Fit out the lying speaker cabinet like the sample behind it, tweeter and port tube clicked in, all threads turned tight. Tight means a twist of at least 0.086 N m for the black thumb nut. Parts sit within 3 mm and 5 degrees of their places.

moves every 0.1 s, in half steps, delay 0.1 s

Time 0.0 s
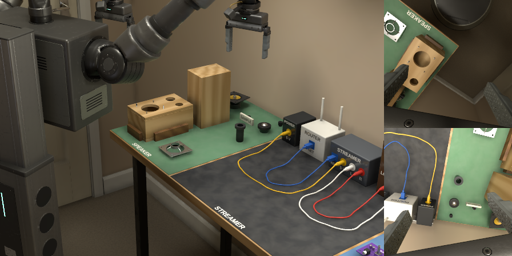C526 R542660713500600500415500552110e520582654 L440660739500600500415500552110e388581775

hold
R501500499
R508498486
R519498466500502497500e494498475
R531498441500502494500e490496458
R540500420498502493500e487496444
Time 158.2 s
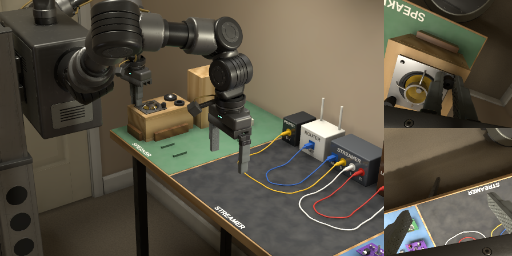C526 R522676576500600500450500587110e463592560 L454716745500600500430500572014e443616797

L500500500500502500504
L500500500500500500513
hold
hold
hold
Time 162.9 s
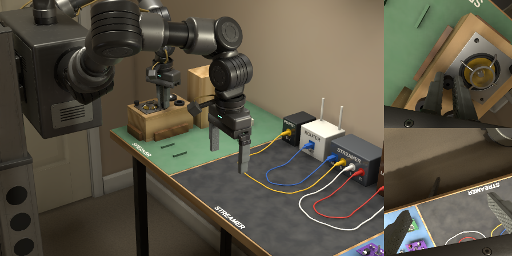C526 R522676576500600500450500587110e463592560 L477715740500600500417500556014e449614785

L500500500500528500500
hold
L500500500500504500500
hold
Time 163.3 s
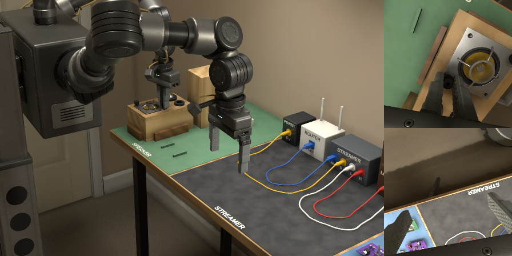C526 R522676576500600500450500587110e463592560 L477715740500600500427500568014e449614785

hold
L500500500500502500516
hold
hold
hold
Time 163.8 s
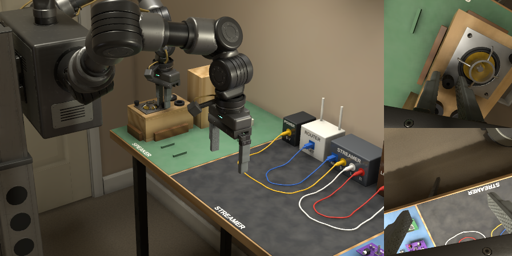C526 R522676576500600500450500587110e463592560 L477715740500600500427500569030e449614785

L500488500
L500470500
L500466500
L497480500
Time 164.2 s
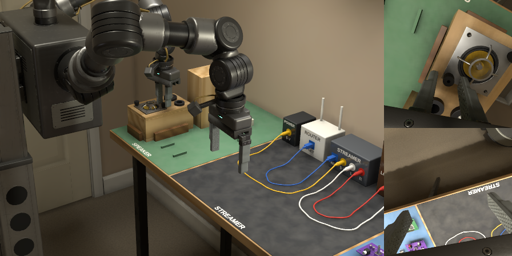C526 R522676576500600500450500587110e463592560 L477713740500600500428500569030e448612785

hold
hold
hold
L500476500500500500540
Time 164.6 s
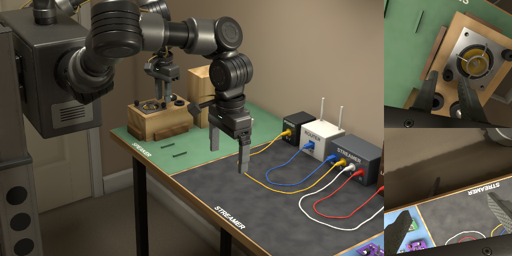C526 R522676576500600500450500587110e463592560 L477710740500600500428500569030e447610785

L497448503e476456499
L483424512
L465416522
L448430534
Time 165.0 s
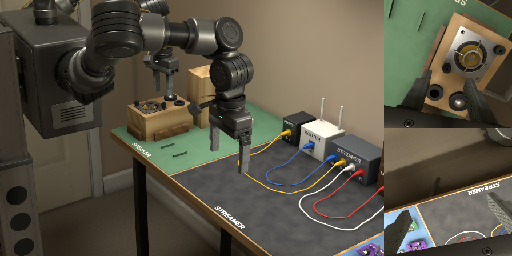C526 R522676576500600500450500587110e463592560 L476701741500600500428500569054e443603785

L440452540
L446472537
L460482528
L479492513
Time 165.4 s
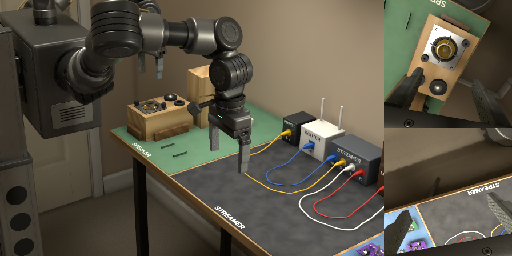C526 R522676576500600500450500587110e463592560 L465690748500600500428500569070e431595794

L493496504500500500500
L500500500
hold
hold
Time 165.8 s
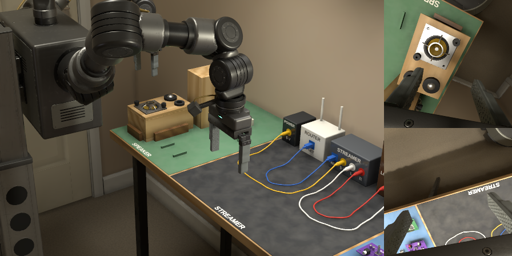C526 R522676576500600500450500587110e463592560 L463689750500600500428500569070e428594796

hold
hold
hold
hold
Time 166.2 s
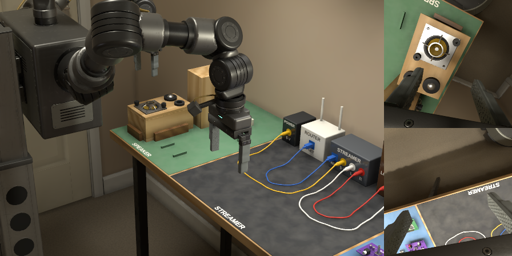C526 R522676576500600500450500587110e463592560 L463689750500600500428500569070e428594796

hold
hold
hold
hold
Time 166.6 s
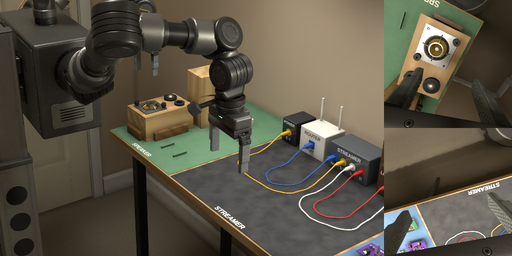C526 R522676576500600500450500587110e463592560 L463689750500600500428500569070e428594796

done
